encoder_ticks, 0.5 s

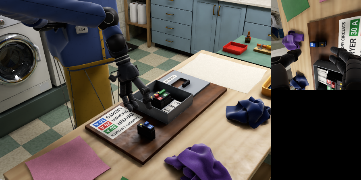R joints 120 25 -115 108 -59 -5 -23, 845 -16 151, 47 13 -88, -84 -23 -48, 90, tips 0 -57 176, 15 55 178, -15 55 178. Torso joints 592. Base. Camera 1712 -386 808, -79 32 -53, 41 91 -5
3414,2336,741,3281,1375,1995,1790,90,0,-57,176,15,55,178,-15,55,178,592,0,0,2048

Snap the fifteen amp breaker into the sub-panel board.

3367,2211,713,3004,1261,2317,1641,90,0,-57,176,15,56,178,-15,55,178,593,0,0,2048
